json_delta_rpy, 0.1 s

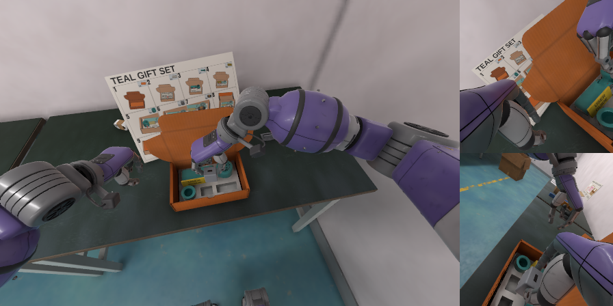R 418 -11 130, -1 -1 -100, 7 100 -1, 19, tips 16 23 124, 15 70 125, 7 45 63, -10 43 55. L 437 181 143, 14 -4 -99, -96 26 -14, 6, tips 15 -32 124, 16 -63 125, 6 -43 74, -10 -40 66. Base. Head -11 53. Camera 158 -14 557, 58 -12 -80, -20 -98 0

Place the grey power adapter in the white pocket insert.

{"right": {"position": {"x": 0.0, "y": 4.5, "z": -0.4}, "rotation": {"roll": -0.1, "pitch": 0.3, "yaw": 0.6}, "grip": 0.04}}
